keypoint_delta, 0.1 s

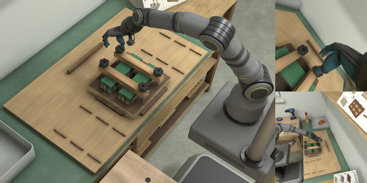R -23 1145 1148, 0 100 0, -91 0 42, 48, tips 12 9 104, 17 70 105, 4 70 105. Base. Camera 1326, 5 78 63, 100 -6 0

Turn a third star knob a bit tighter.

R517499521507501514489500488t500500500i500500500m500500500 B500500500
